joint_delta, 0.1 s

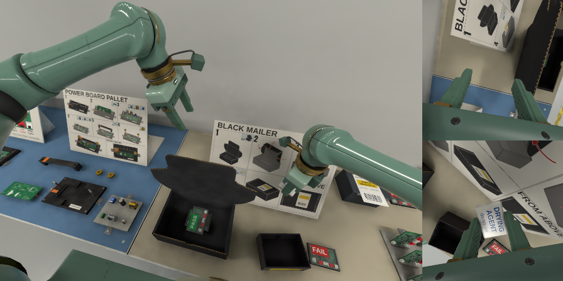R joints 63 40 -73 110 104 -112 46, 418 -163 161, 4 4 -100, 83 -56 1, 35. L joints 90 48 -71 111 128 -109 7, 448 169 355, 15 -25 -96, -99 1 -15, 60. Torso joints 444. Base. Camera 113 18 633, 68 16 -72, 23 -97 0

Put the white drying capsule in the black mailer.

R501500498505500498506492 L500505501506501501501500 B495503500
